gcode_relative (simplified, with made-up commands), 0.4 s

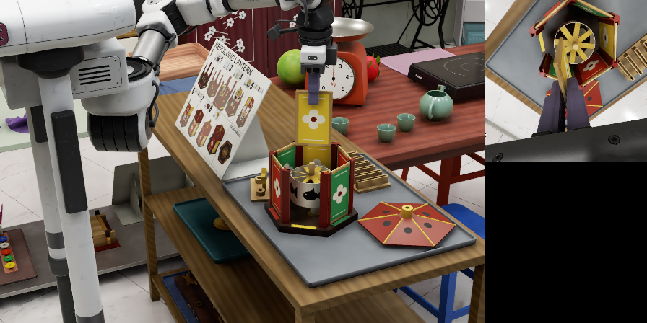R 650 17 297, 1 2 -100, 51 86 2, 4. Base. Camera -50 -1342 894, 33 84 -44, 93 -38 -2

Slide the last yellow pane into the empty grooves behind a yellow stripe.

G91 G1 X-30.3 Y-30.6 Z-17.4 A-0.5 B0.5 C-4.3 S0.3
